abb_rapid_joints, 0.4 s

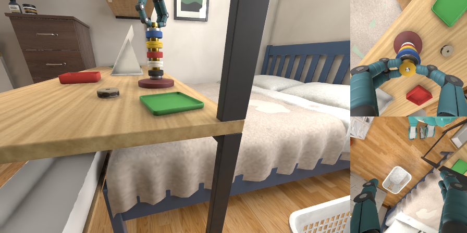R joints 156 73 -67 106 138 -115 -8, 335 -161 363, 0 0 -100, 0 100 0, 126, tips 0 -75 146, 12 74 147, -12 74 147. L joints 120 75 -65 56 -89 111 -169, 601 435 198, -1 0 -100, -100 -3 1, 23, tips 0 20 129, 12 -20 130, -12 -20 130. Torso joints 351. Base. Head 34 23. Camera 167 52 108, 76 52 -39, 56 -83 0
T_ROB_R: MoveAbsJ [155.6,73.1,-67.3,106.3,137.9,-115.2,-7.9], vmax, fine, tool0;
T_ROB_R: g_MoveTo 126.1;
T_ROB_R: Set_thumb [0.0,-74.9,145.6];
T_ROB_R: Set_index [11.5,73.6,146.7];
T_ROB_R: Set_middle [-11.5,73.6,146.7];
T_ROB_L: MoveAbsJ [119.8,75.3,-65.3,56.1,-88.7,110.6,-169.0], vmax, fine, tool0;
T_ROB_L: g_MoveTo 23.0;
T_ROB_L: Set_thumb [0.0,20.2,128.9];
T_ROB_L: Set_index [11.5,-20.1,129.9];
T_ROB_L: Set_middle [-11.5,-19.6,129.7];
Set_torso [351.3];
Set_base [0.0,0.0,0.0];
Set_head [34.0,22.8];

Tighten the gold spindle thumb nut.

T_ROB_L: MoveAbsJ [119.9,75.0,-65.3,55.4,-88.8,110.6,-166.4], vmax, fine, tool0;
T_ROB_L: g_MoveTo 20.3;
T_ROB_L: Set_thumb [0.0,21.2,128.9];
T_ROB_L: Set_index [11.5,-19.1,129.9];
T_ROB_L: Set_middle [-11.5,-18.6,129.7];
Set_head [33.9,22.8];
